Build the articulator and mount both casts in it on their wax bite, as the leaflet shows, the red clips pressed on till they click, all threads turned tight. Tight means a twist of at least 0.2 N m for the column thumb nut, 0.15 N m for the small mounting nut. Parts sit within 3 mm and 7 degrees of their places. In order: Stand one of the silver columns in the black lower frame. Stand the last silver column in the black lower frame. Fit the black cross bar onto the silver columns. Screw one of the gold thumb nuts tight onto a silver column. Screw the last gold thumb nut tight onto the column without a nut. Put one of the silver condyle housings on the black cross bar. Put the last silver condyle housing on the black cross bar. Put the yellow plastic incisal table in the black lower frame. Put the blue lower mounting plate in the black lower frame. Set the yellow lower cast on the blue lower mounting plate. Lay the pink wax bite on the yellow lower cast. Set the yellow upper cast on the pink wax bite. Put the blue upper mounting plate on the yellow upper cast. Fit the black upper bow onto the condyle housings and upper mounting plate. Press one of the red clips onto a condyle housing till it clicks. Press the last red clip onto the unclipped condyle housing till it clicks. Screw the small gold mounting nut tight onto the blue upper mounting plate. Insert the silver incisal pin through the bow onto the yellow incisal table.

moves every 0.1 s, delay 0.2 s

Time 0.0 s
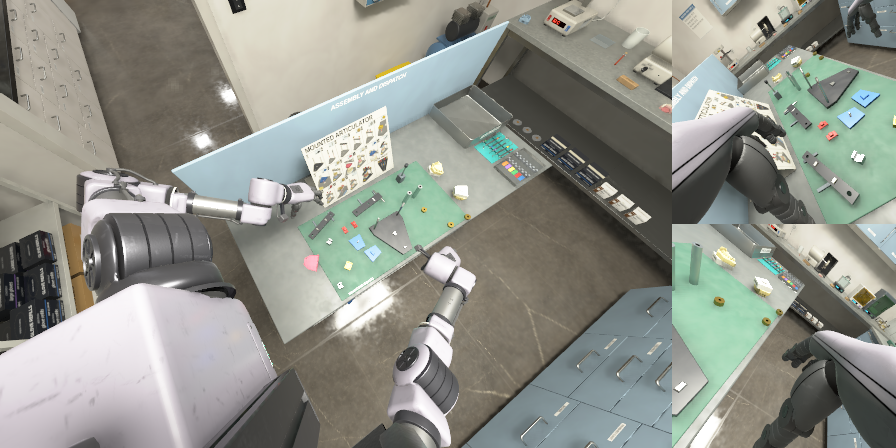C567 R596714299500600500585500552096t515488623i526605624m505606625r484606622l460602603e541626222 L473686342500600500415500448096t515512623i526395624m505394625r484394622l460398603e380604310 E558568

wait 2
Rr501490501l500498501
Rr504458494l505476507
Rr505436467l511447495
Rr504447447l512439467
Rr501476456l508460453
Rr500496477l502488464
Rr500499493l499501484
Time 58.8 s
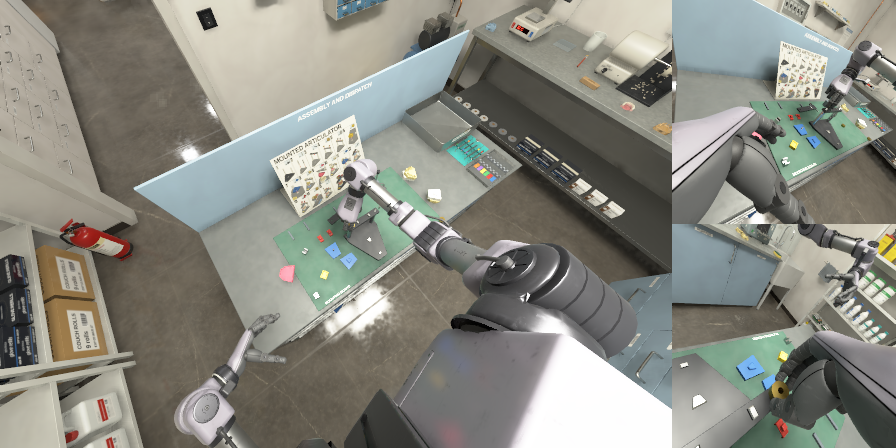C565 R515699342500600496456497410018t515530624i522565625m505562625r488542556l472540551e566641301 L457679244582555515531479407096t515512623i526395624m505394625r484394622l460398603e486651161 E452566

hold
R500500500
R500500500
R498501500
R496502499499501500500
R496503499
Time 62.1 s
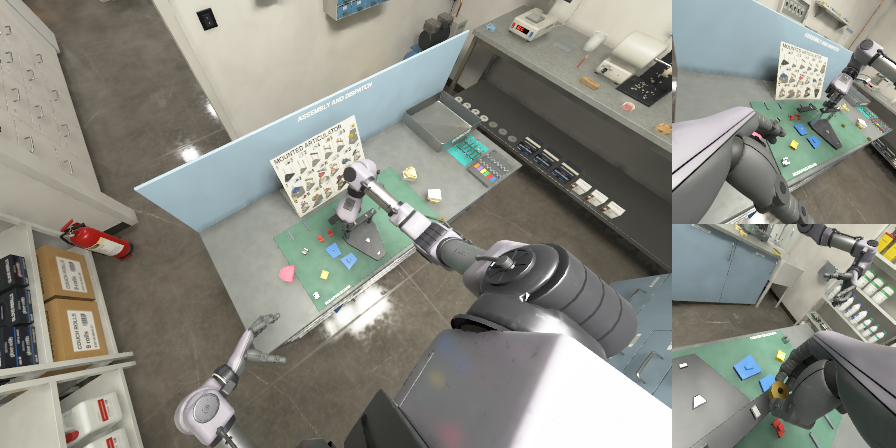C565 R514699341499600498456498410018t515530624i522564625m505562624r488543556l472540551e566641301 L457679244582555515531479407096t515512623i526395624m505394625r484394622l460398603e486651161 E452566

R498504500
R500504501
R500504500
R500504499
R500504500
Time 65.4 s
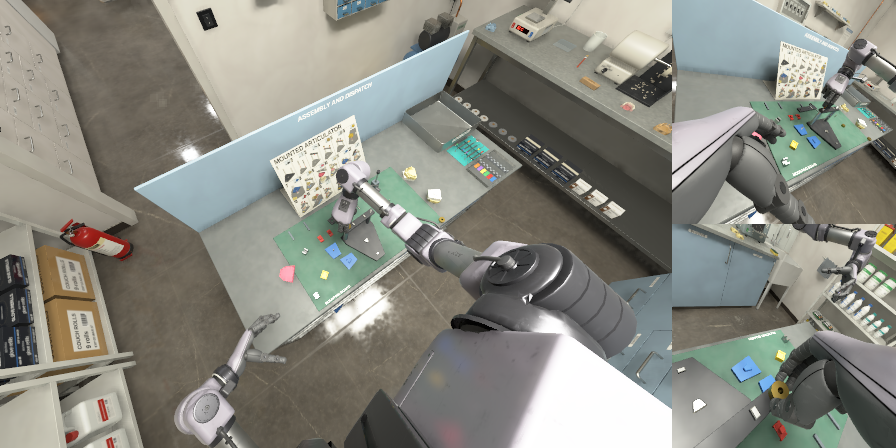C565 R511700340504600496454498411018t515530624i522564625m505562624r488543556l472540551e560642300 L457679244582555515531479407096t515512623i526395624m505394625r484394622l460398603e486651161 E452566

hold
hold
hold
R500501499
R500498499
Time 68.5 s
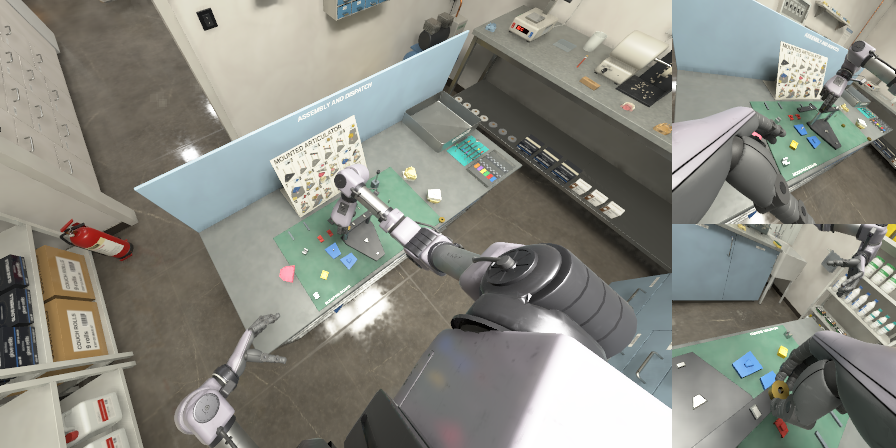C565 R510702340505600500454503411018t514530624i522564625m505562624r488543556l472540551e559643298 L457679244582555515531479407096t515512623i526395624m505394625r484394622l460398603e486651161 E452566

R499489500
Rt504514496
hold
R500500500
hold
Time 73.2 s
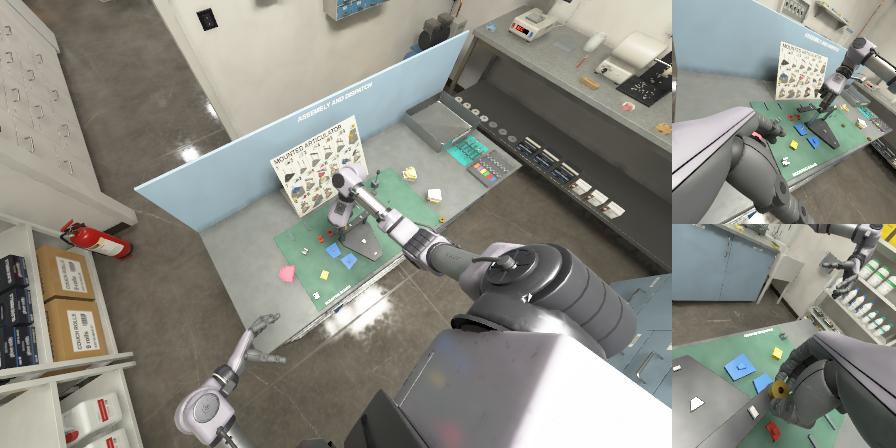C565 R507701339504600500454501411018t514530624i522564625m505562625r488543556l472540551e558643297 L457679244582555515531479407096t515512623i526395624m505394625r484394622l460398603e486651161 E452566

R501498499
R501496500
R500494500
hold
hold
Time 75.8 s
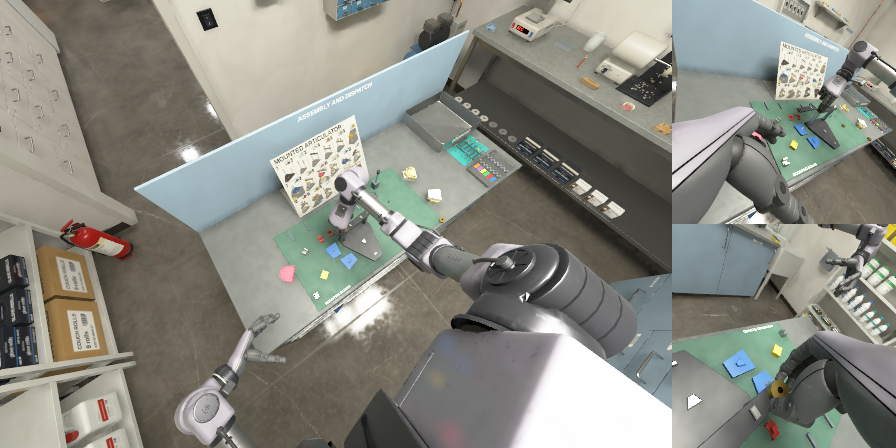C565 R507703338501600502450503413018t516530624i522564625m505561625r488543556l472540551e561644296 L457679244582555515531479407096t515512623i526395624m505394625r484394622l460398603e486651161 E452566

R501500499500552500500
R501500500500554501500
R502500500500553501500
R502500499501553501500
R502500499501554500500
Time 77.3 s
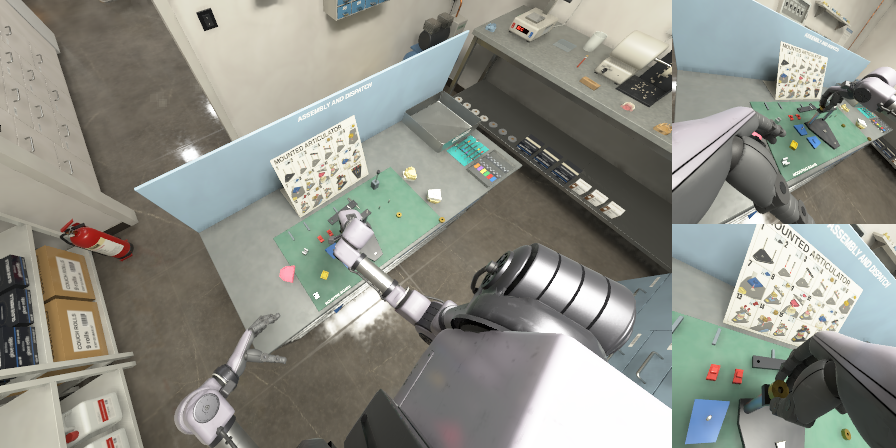C565 R508703338500600497487503599018t515531624i522565625m505562625r488543556l472540551e562652251 L457679244582555515531479407096t515512623i526395624m505394625r484394622l460398603e486651161 E452566

hold
Rt501507498i500494499m500497499
Rt500501500i500500501m500499500
Rt500499500i500501500m500501500
hold
Rt500499500i500500499m500501500
Rt500499500i500501500m500501500
Rt500495500i500504500m500505500
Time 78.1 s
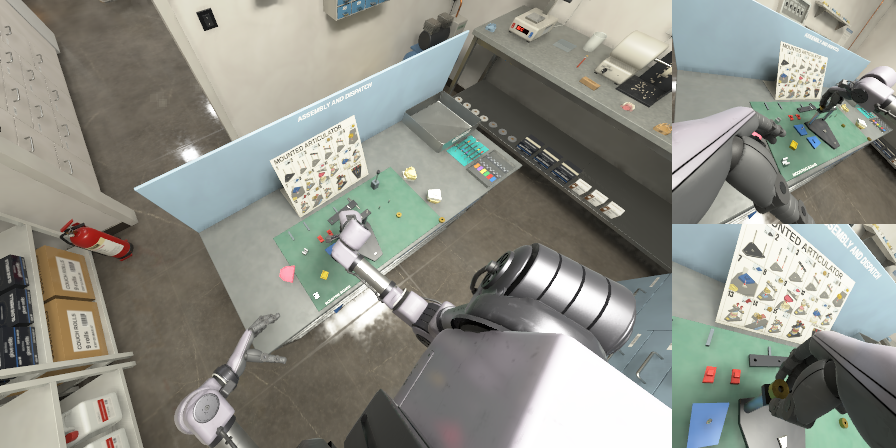C565 R508703337500600498492502600021t515530624i522567625m505564625r488543556l472540551e561652250 L457679244582555515531479407096t515512623i526395624m505394625r484394622l460398603e486651161 E452566

Rt500492500i501508500m500509500r500498504l500499504
Rm500509500r500497506l501498505
Ri500503500m500504500r500497507l501498506
Ri500499500r500499506l500499504
Ri500497500r500500504l500500503
Rm500499500l500500502
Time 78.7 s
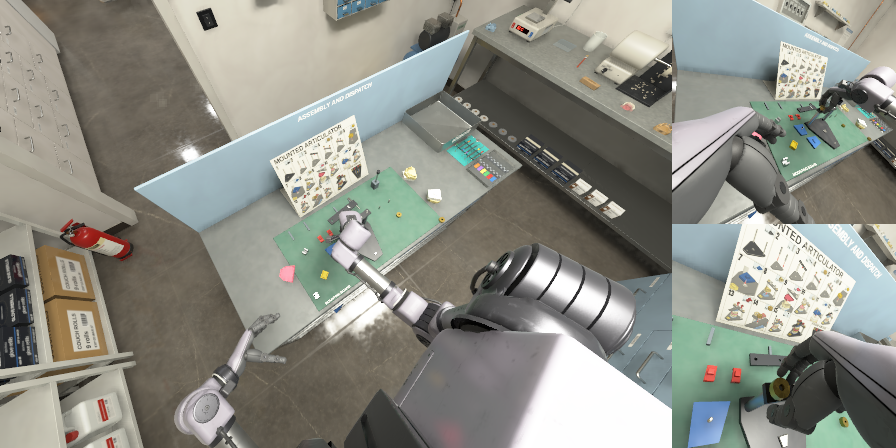C565 R508703337500600497492503600037t515522625i523575625m505573625r489541560l473538555e561652250 L457679244582555515531479407096t515512623i526395624m505394625r484394622l460398603e486651161 E452566

Rr500500501
R500500500500495500500r500500501
R500500500500487500500
R500499500501474500500
R500499500501459500500
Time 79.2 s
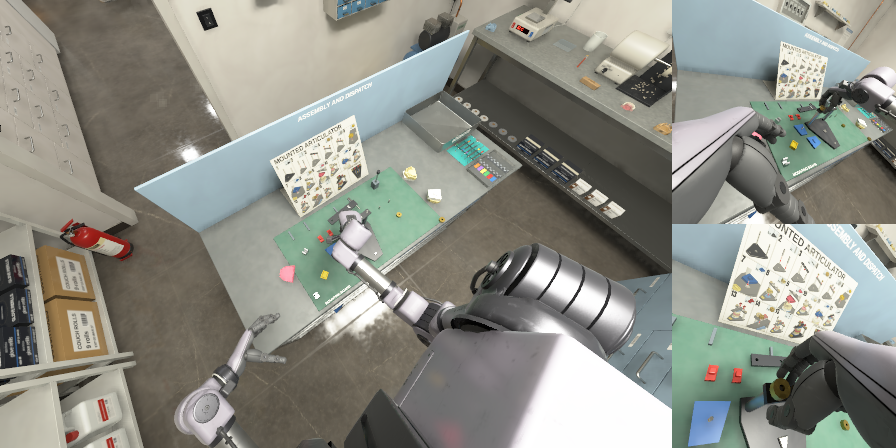C565 R508703337500600497487503599036t515521624i523572625m505572625r489540566l473538559e561652250 L457679244582555515531479407096t515512623i526395624m505394625r484394622l460398603e486651161 E452566

R500498500501449501500
R501498500501446501500
R500498500501447502500
R500498501500446502500
R501498502499445502500
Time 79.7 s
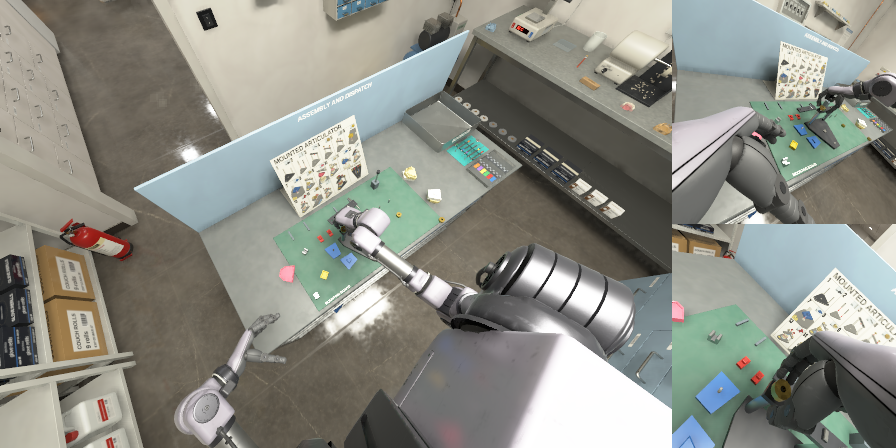C565 R508703337502600500427501568036t515521624i523572625m505572625r489540566l473538559e577650260 L457679244582555515531479407096t515512623i526395624m505394625r484394622l460398603e486651161 E452566

R500498503499445502500
R500499501498446502500
R499499501498445502500
R499498501498445502500
R499498501498446501500
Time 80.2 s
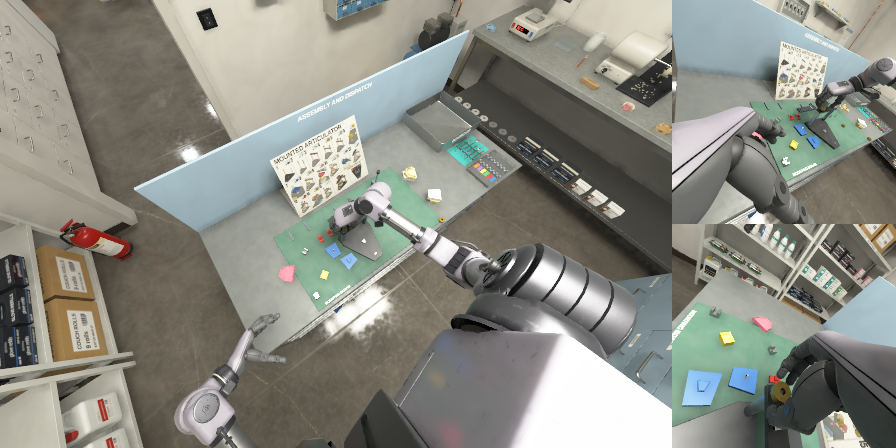C565 R508703337499600500405499469036t515521624i523572625m505572625r489540566l473538559e584644285 L457679244582555515531479407096t515512623i526395624m505394625r484394622l460398603e486651161 E452566

R499500501498453500500
R499501501498465500500
R500501501499478499500
R500500500499490499500
R500500500
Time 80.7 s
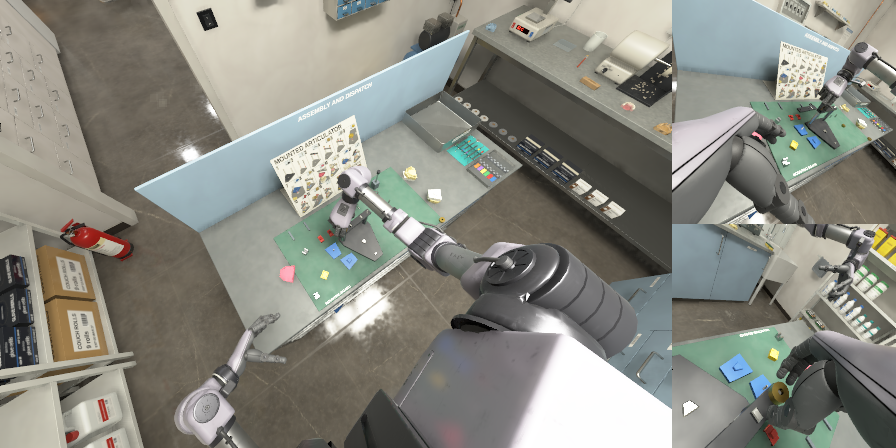C565 R508703338497600497455496411036t515521624i523572625m505572625r489540566l473538559e562643298 L457679244582555515531479407096t515512623i526395624m505394625r484394622l460398603e486651161 E452566

hold
hold
Rt500504500i500496500m500496500
Rt500507500i499493500m500493500
Rt500510500i499490500m500490500
Rt500505500i499494500m500495500
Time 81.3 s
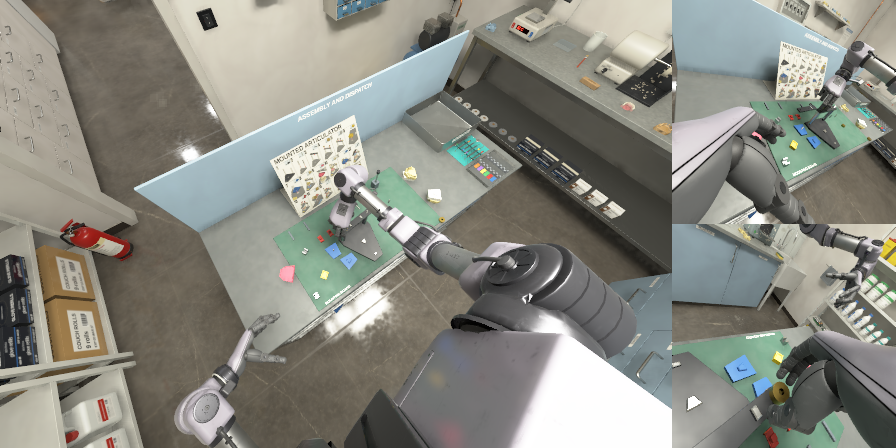C565 R508702338498600496460496409032t515523624i523570625m505570625r489540566l473538559e559643298 L457679244582555515531479407096t515512623i526395624m505394625r484394622l460398603e486651161 E452566

Rt500504500i500495500m500495500
Rt500504499i500498499m500498499
Rt501511497i500495498m500495498r500500497l500500498
Rt502517494i499492497m500492496
Rr500500497l500500497
Rt502517494i499490497m500491496r500500497
Rt501517495r500500497l500500498
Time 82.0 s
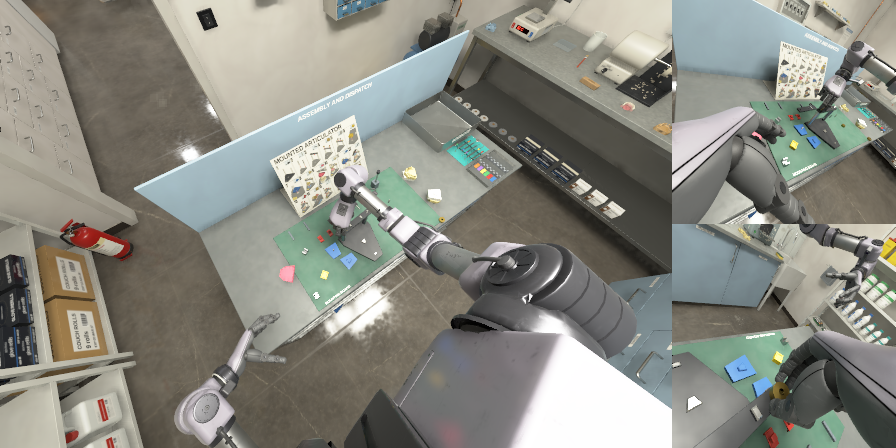C565 R508703338498600496460496409019t515530624i522564625m505564626r489540564l473538558e559643298 L457679244582555515531479407096t515512623i526395624m505394625r484394622l460398603e486651161 E452566

Rl500500498
R500500500500505500500r500500497l500500498
R500500500500513500500
R500500499501526500500t502517495i499491498r500501497l500501498
R500500499501540500500
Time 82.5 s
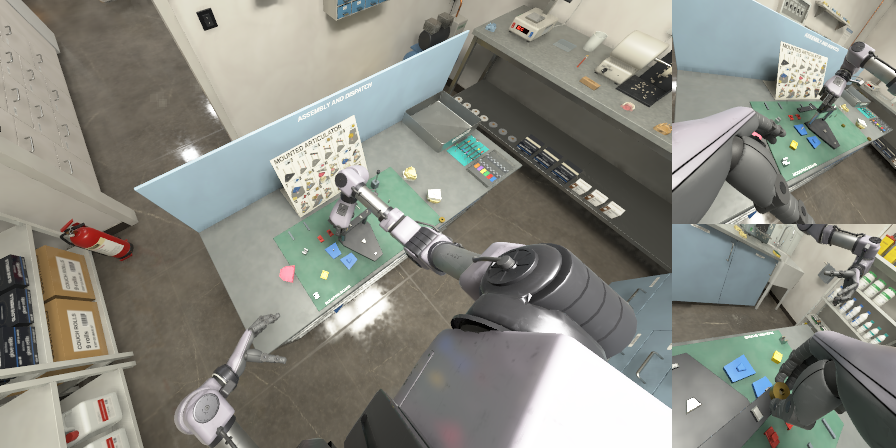C565 R508703338498600496455496411019t514530624i522563625m505563625r489540559l473538554e559643298 L457679244582555515531479407096t515512623i526395624m505394625r484394622l460398603e486651161 E452566

R500499499500549500500
R500499499500552501500r500501499l500501498
R500499500500552501500
R500499500501553501500
R500499500501553501500t503517495r500501499l500501499
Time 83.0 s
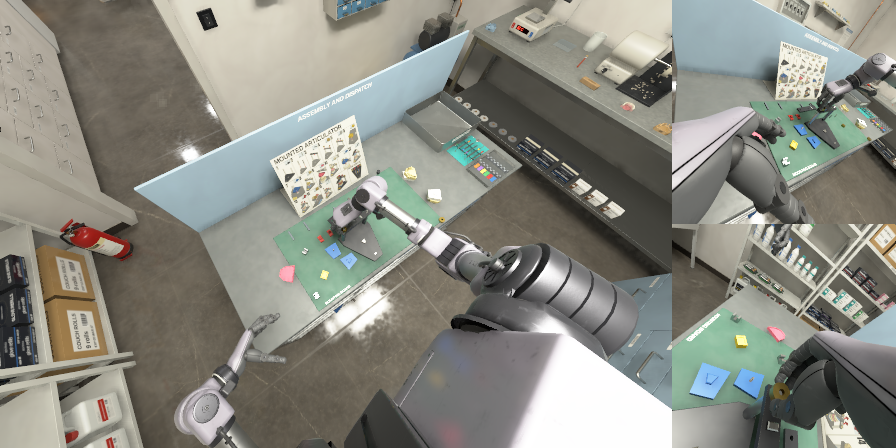C565 R508702338497600499406497466019t514530624i522563626m505563625r488542557l473539552e580643290 L457679244582555515531479407096t515512623i526395624m505394625r484394622l460398603e486651161 E452566

R500499499501553501500
R500500499501552500500
R499500499501553500500
R499500499501553499500
R499500499501553499500
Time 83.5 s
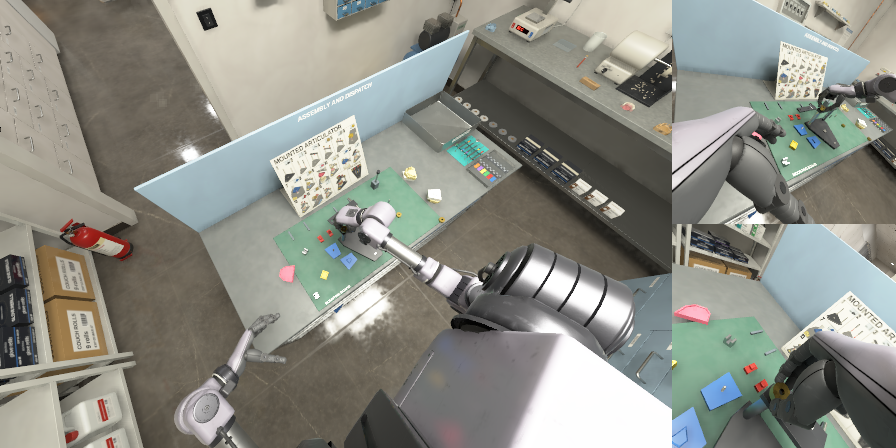C565 R508702338496600501417496556019t514530624i522563626m505564625r488543556l472540551e584648266 L457679244582555515531479407096t515512623i526395624m505394625r484394622l460398603e486651161 E452566

R499501499501546499500
R500501499501535499500
R501501500501521498500
hold
R501501500500503499500
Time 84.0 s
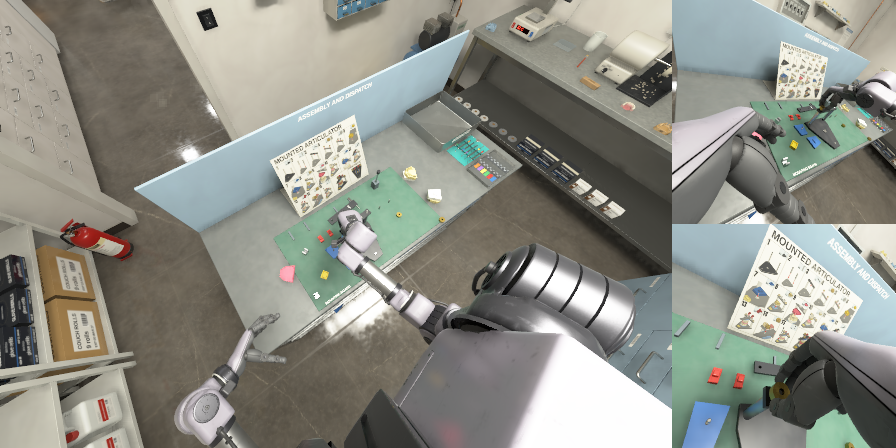C565 R507703338498600504480496598019t515530624i522563626m505564625r488543556l472540551e565652249 L457679244582555515531479407096t515512623i526395624m505394625r484394622l460398603e486651161 E452566

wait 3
Rt501509498i500495499m500496499
Rt499500500i500499500m500499500
Rt500499500i500501500m500501500
hold
Rt500500499i500501500m500501500
Rt500499500i500501500m500501500
Rt500495500i500505500m500505500
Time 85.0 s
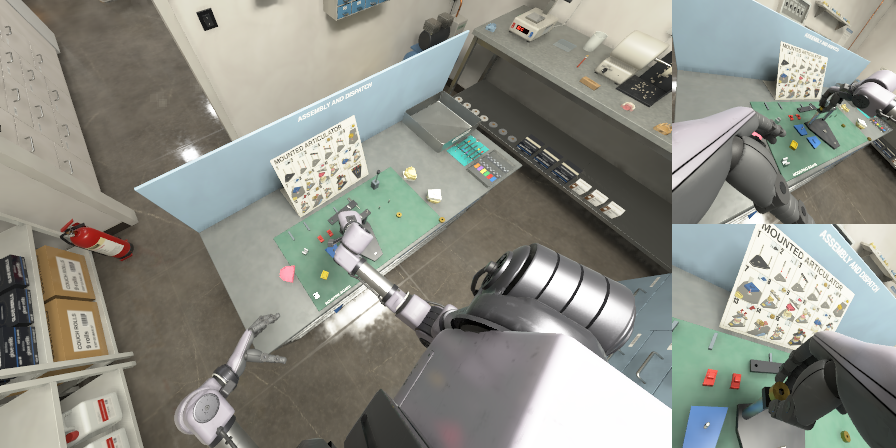C565 R507703338499600504485496599022t515528624i522565626m505565625r488543556l472540551e562652248 L457679244582555515531479407096t515512623i526395624m505394625r484394622l460398603e486651161 E452566

Rt500492500i501509499m500508500r500498505l500499504
Rt500494500m500506500r500499505l501497505
Rt500498500i500504499r500499505l501498506
Ri500499500r500499506l500499505
hold
Rr500499504l500500502
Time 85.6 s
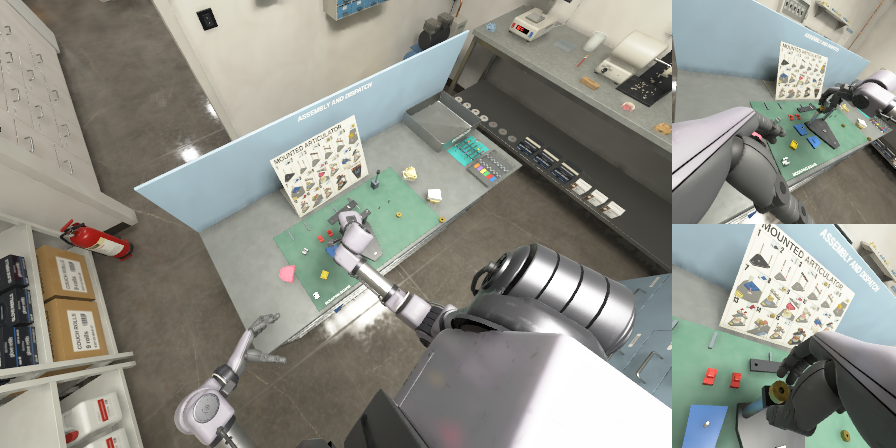C565 R508703338499600504485496599037t515521624i523574625m505572625r488541560l473538555e562652248 L457679244582555515531479407096t515512623i526395624m505394625r484394622l460398603e486651161 E452566

Rl500500501
R500500500500495500500
R500499500500487500500
R500499500500474500500
R500499499500460500500
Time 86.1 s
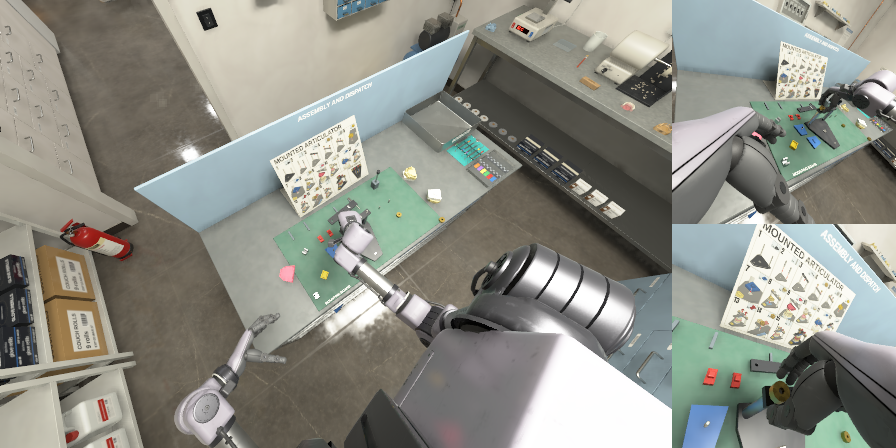C565 R507703338499600504484496599035t515522624i523572625m505572625r489540566l473538559e563652248 L457679244582555515531479407096t515512623i526395624m505394625r484394622l460398603e486651161 E452566

R501499500500450500500
R502498500500445500500
R501498501500446501500
R501498501499446501500
R501498502499446500500
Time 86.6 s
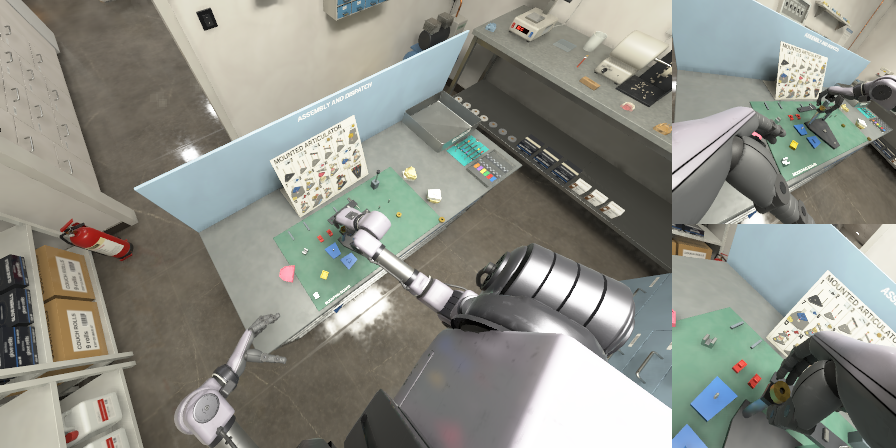C565 R507703337498600503429497570035t515522624i523572625m505572625r489540566l473538559e580650260 L457679244582555515531479407096t515512623i526395624m505394625r484394622l460398603e486651161 E452566

R500498502499445500500
R499499502498446501500
R499499501498446500500
R500499501499446500500
R499499500499446500500
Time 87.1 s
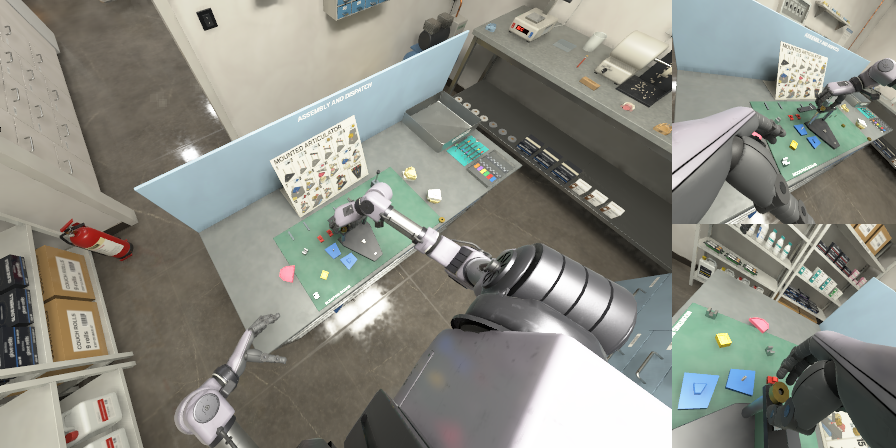C565 R508702338497600500404497472035t515522624i523572625m505572625r489540566l473538559e584644287 L457679244582555515531479407096t515512623i526395624m505394625r484394622l460398603e486651161 E452566

R500500500499452500500
R499501501499464499500
R501501501499479498500
hold
hold
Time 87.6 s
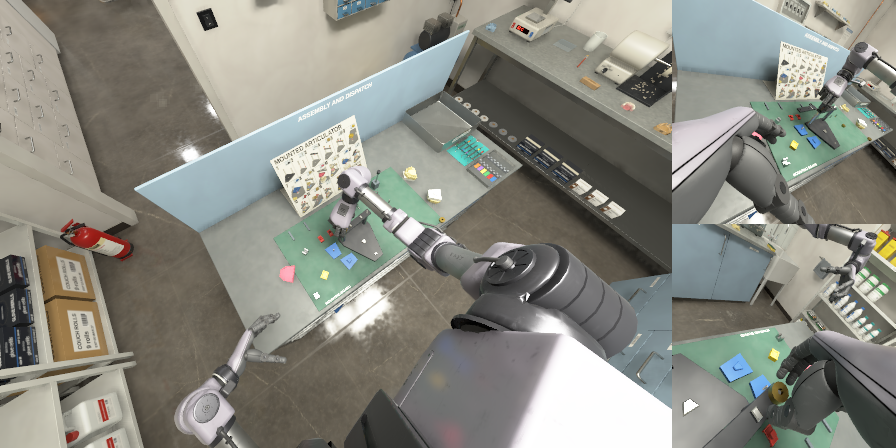C565 R508703338497600497457496410035t515522624i523572625m505572625r489540566l473538559e560643298 L457679244582555515531479407096t515512623i526395624m505394625r484394622l460398603e486651161 E452566

hold
hold
Rt500503500i500497500m500496500
Rt500507500i499493500m500493500
Rt500510500i499490500m500490500
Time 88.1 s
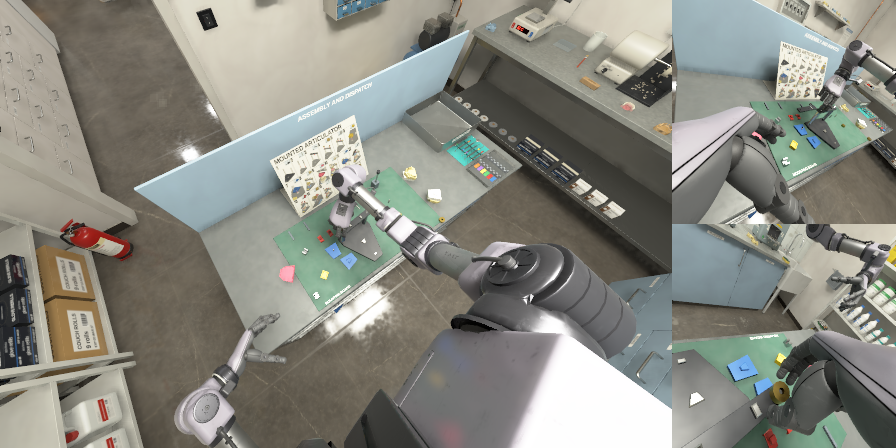C565 R508703338499600496465496407035t515522624i523572625m505572625r489540566l473538559e557643299 L457679244582555515531479407096t515512623i526395624m505394625r484394622l460398603e486651161 E452566

Rt500504500i500495500m500495500
Rt500504500i500498500m500495500
R500500500500499500500t500503499i500498499m500498499
Rt501510497i500494498m500495497r500500498l500500498
Rt502516495i499491497m500492496r500500497
Rt501517495l500500497
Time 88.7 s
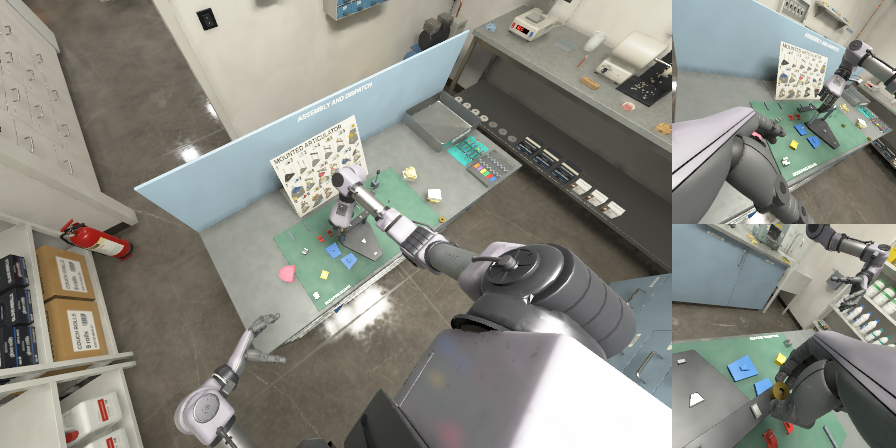C565 R508702338499600496465496406021t515528625i522565626m505564626r489540566l473538559e557643299 L457679244582555515531479407096t515512623i526395624m505394625r484394622l460398603e486651161 E452566

Ri499491498m500492497r500500497
Rr500500497l500500498
Rl500500498
R500500500500505500500r500500497l500500498
R500501500500513500500
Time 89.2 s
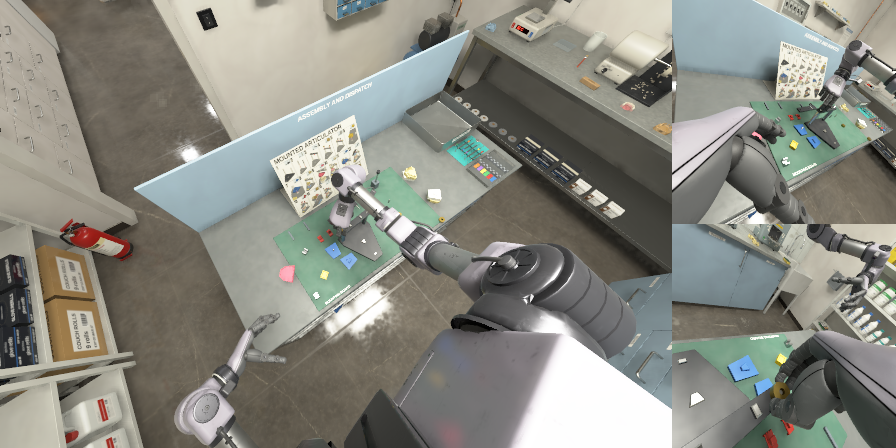C565 R508703338499600496465496406019t515530624i522563625m505564625r489540562l473538556e556643298 L457679244582555515531479407096t515512623i526395624m505394625r484394622l460398603e486651161 E452566

R500501500500526500500r500501497l500501498
R500500499500540500500
R501500499500549501500
R501499499501553501500t502516495r500501499l500501498
R500499499501553501500
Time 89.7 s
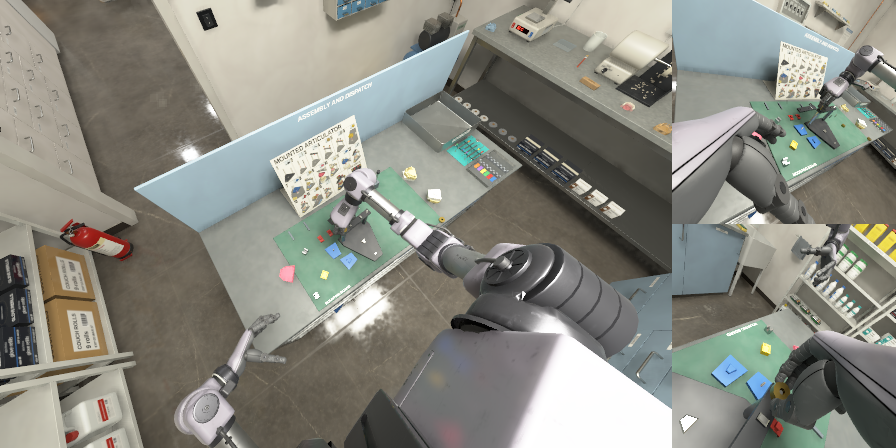C565 R508703338498600497429497430019t514530624i522563625m505564625r488541557l473539553e568643296 L457679244582555515531479407096t515512623i526395624m505394625r484394622l460398603e486651161 E452566

R500499500500552501500
R500499500500553501500t503515495r500501499l500501499
R500500499501553501500
R500500499502552500500
R500500498501553500500
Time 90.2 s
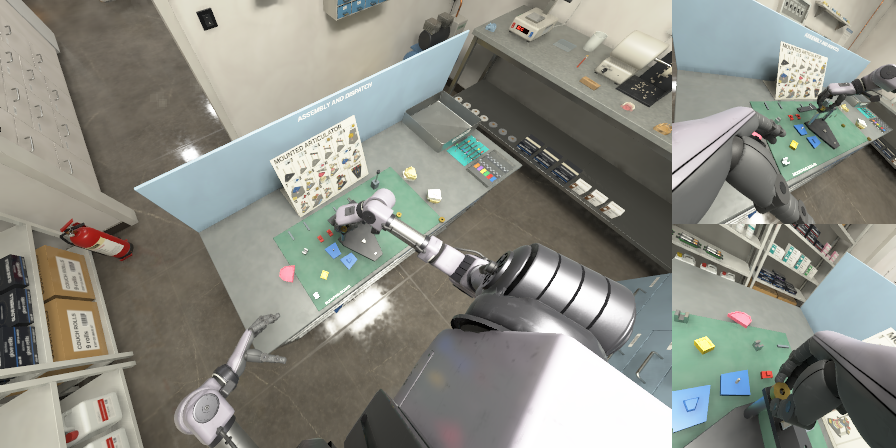C565 R508702337497600499400497507019t514530624i522563625m505564625r488542556l472540551e587645279 L457679244582555515531479407096t515512623i526395624m505394625r484394622l460398603e486651161 E452566

R499500499501553500500
R499501499501552499500
R499501499501546499500
R500501499501535499500
R501501499501521499500
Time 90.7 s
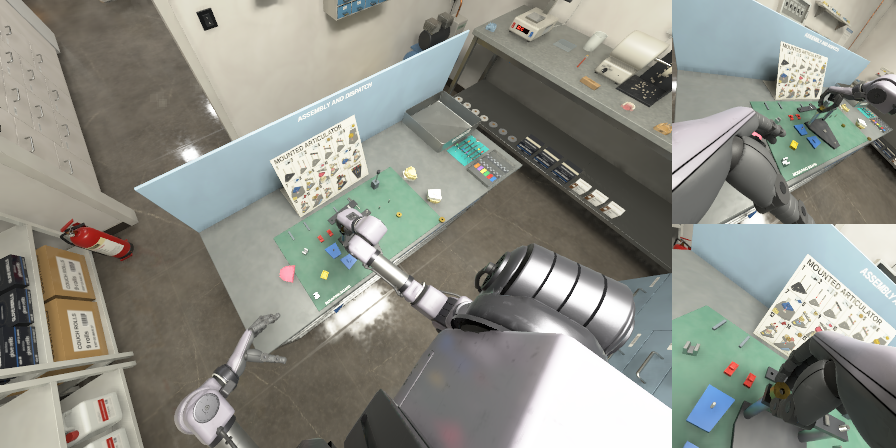C565 R507703337497600502453497588019t515530624i522563626m505564625r488543556l472540550e573651253 L457679244582555515531479407096t515512623i526395624m505394625r484394622l460398603e486651161 E452566

R501501499500510499500
R501501499500503499500
hold
hold
Rt501508498i500496498m500496498
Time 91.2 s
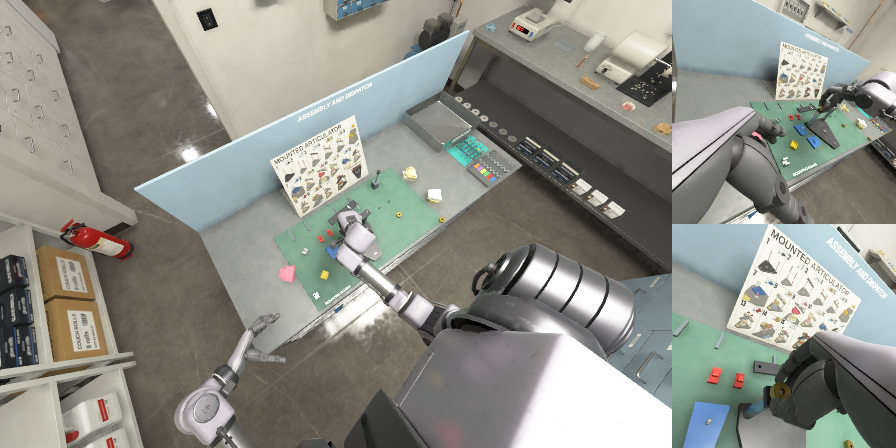C565 R507703337498600504478496597019t515530624i522563626m505564625r488543556l472540550e564652248 L457679244582555515531479407096t515512623i526395624m505394625r484394622l460398603e486651161 E452566

Rt500499500i500499500m500499500
Ri500501500m500501500
Rt500499500
Ri500501500m500501500
Rt500499500i500501500m500501500
Rt500495500i500505500m500505500
Rt500493500i501508499m500507499r500498505l500499504
Rm500505499r500499505l500499505
Ri500503500m500502500r500499505l500499505
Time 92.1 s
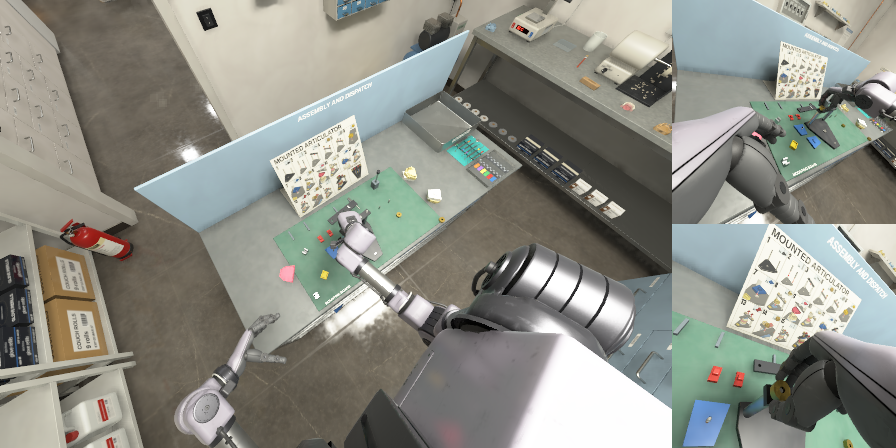C565 R507703337499600504478496597025t515528624i522567626m505568626r488543556l472540550e564652248 L457679244582555515531479407096t515512623i526395624m505394625r484394622l460398603e486651161 E452566

Rr500499506l500499504
Ri500499500l500499504
Ri500499500r500499504l500499503
Rl500499502
R500500500500495500500
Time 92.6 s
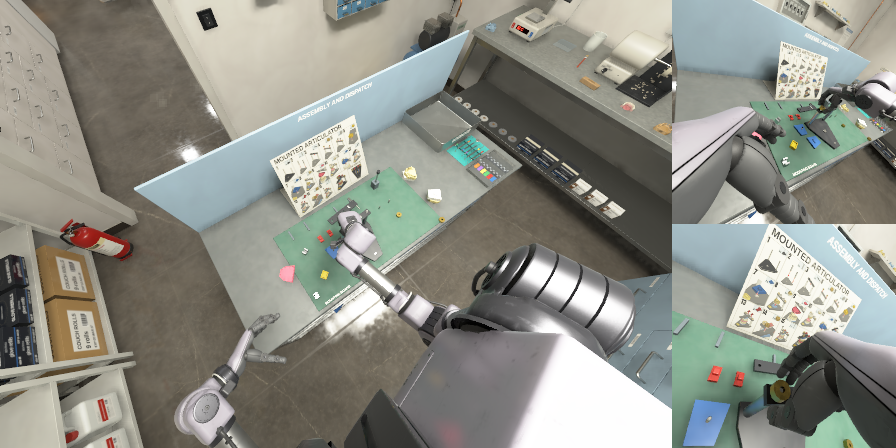C565 R507703337499600504478496597036t515522624i523573625m505572625r489540565l473538558e564652248 L457679244582555515531479407096t515512623i526395624m505394625r484394622l460398603e486651161 E452566

R500500500500487500500
R501499500500475500500
R500499500500461500500
R501499501500451500500
R501498501500447500500
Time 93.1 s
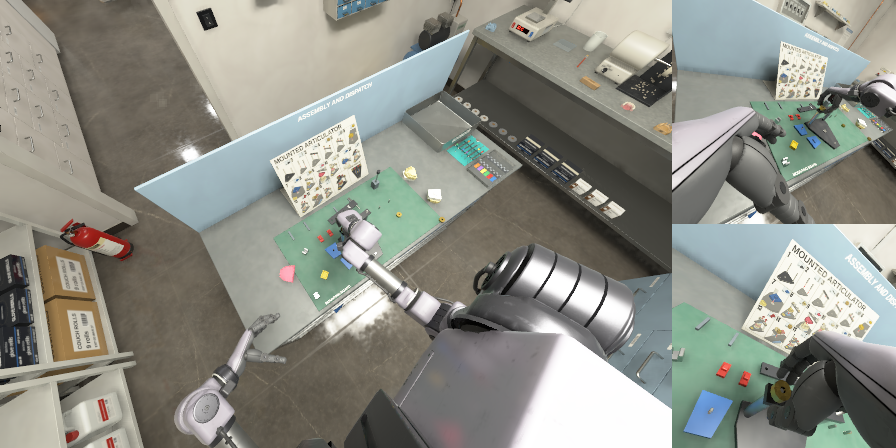C565 R507703337498600503454496589036t515522624i523572625m505572625r489540566l473538559e569652250 L457679244582555515531479407096t515512623i526395624m505394625r484394622l460398603e486651161 E452566

R501498501499447501500
R501498501499446501500
R501498502499447501500
R500498502499446500500
R500499502499447500500
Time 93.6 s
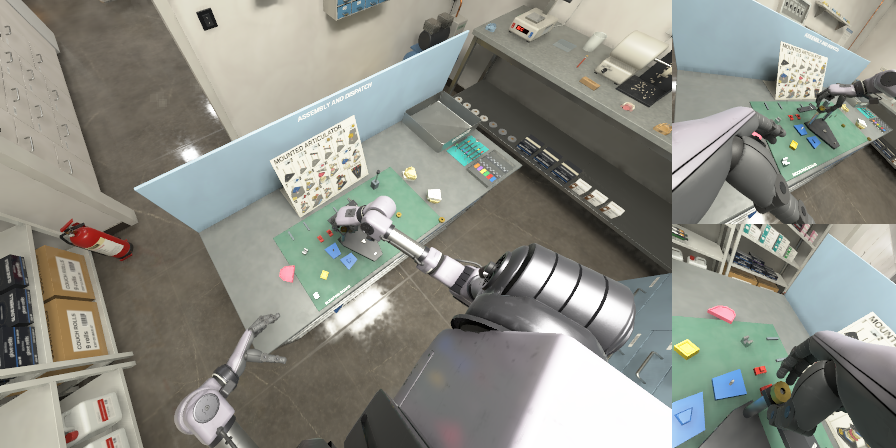C565 R508703337497600502403497526036t515522624i523572625m505572625r489540566l473538559e587647272 L457679244582555515531479407096t515512623i526395624m505394625r484394622l460398603e486651161 E452566

R499499501498447500500
R500500500498447500500
R499499500499446500500
R499500501499454500500
R499500501499465499500
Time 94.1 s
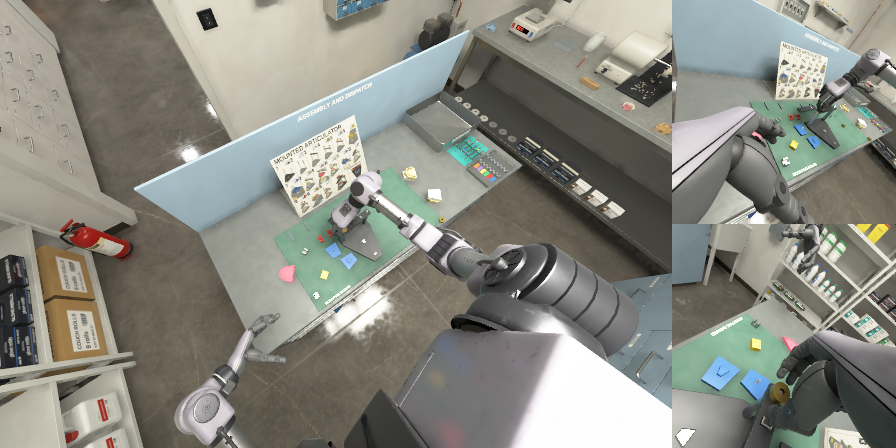C565 R508703338497600498429497429036t515522624i523572625m505572625r489540566l473538559e574643294 L457679244582555515531479407096t515512623i526395624m505394625r484394622l460398603e486651161 E452566

R500501501499478499500
hold
hold
R501500500500500499500
R500500500
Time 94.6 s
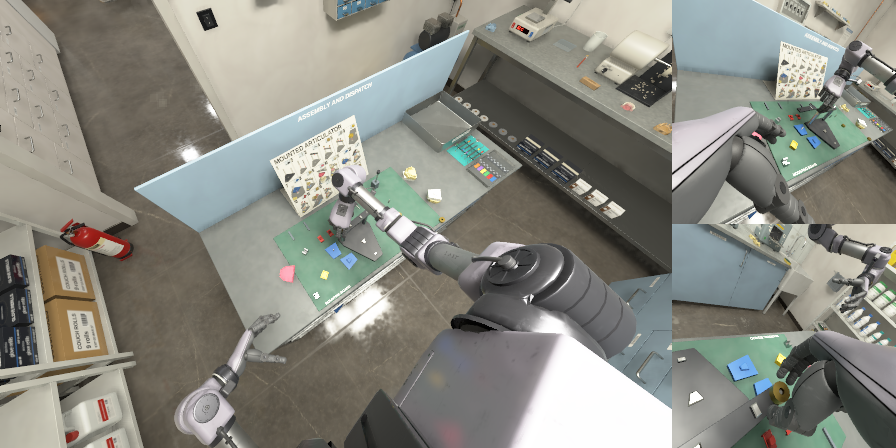C565 R508703338498600496466496406036t515522624i523572625m505572625r489540566l473538559e557643298 L457679244582555515531479407096t515512623i526395624m505394625r484394622l460398603e486651161 E452566

Rt500502501i500496500m500496500
Rt500506501i499493500m500493500
Rt500509500i499490500m500490500
Rt500505500i499495500m500495500
Rt500505500i500495500m500495500
Rt501504499i500498499m500498499
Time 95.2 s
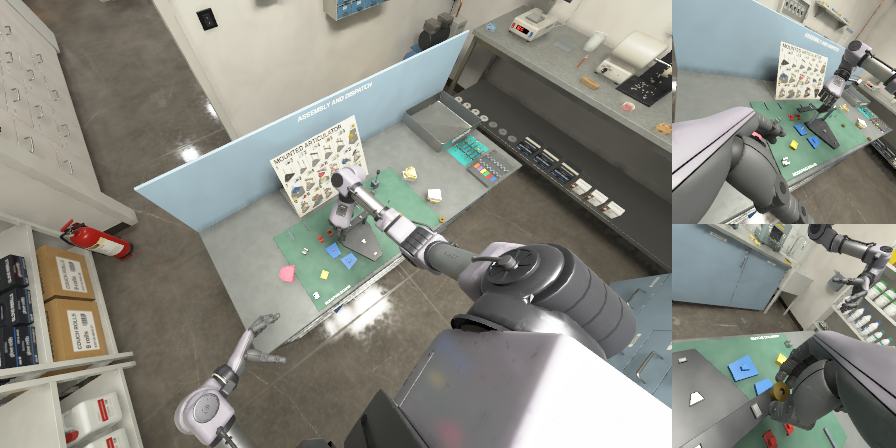C565 R508703338498600496466496406025t515527625i522566626m505566625r489540566l473538559e556643298 L457679244582555515531479407096t515512623i526395624m505394625r484394622l460398603e486651161 E452566

Rt501510497i500494498m500495498r500501498l500500498
Rt502516494i499492497m500493496r500500497
Rt502517495i499491498m500492497l500500497
Rt502517495i499491497m500492497r500500497
Rr500500497l500500498
Rl500500498
R500500500500504500500r500500497l500500498
R500500500500513500500
R500500499500526500500r500501497l500501498
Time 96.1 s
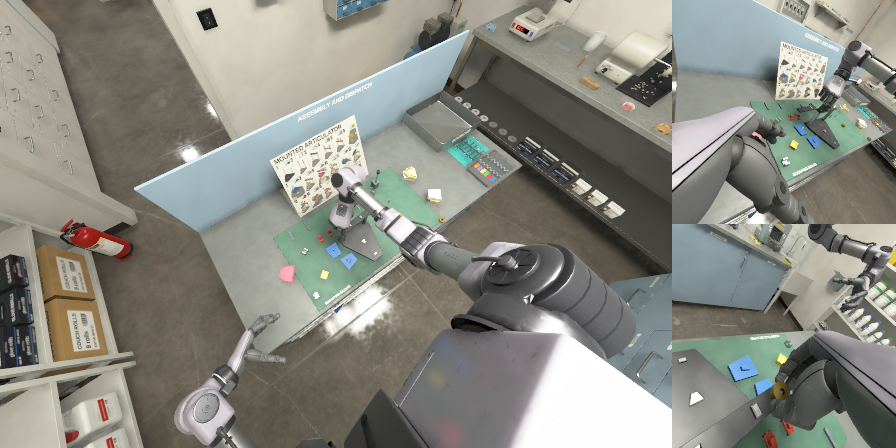C565 R508703338498600496466496406019t514529624i522563625m505563625r489540561l473538555e556643298 L457679244582555515531479407096t515512623i526395624m505394625r484394622l460398603e486651161 E452566

R500499499500540500500
R500499499500549500500
R500499499500552501500r500501498l500501498
R500499499500552501500
R500499499500553501500
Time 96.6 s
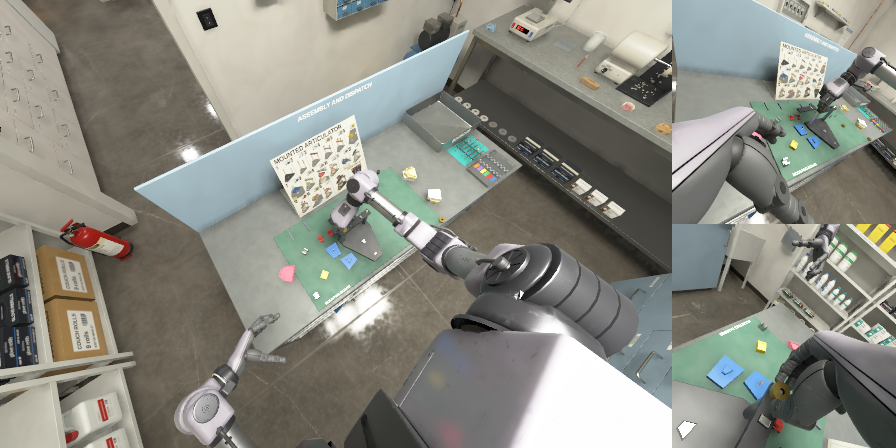C565 R508703338498600498423497436019t514529624i522563625m505563625r488541557l473538553e573644294 L457679244582555515531479407096t515512623i526395624m505394625r484394622l460398603e486651161 E452566

R500499499501553501500
R500499499501553501500
R499499499501553500500
R499500499501553500500
R498500499501553500500
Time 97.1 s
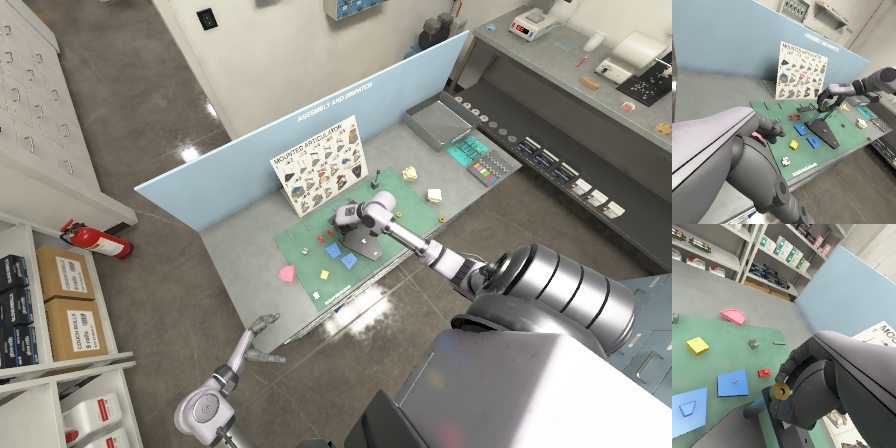C565 R508703338497600500403497523019t514529624i522563625m505563625r488542556l472539551e587646274 L457679244582555515531479407096t515512623i526395624m505394625r484394622l460398603e486651161 E452566

R498500499501552499500
R499500500501546499500
R499501500502535499500
R500501500501521499500t504516496r500501500l500501500
R500500500501509499500
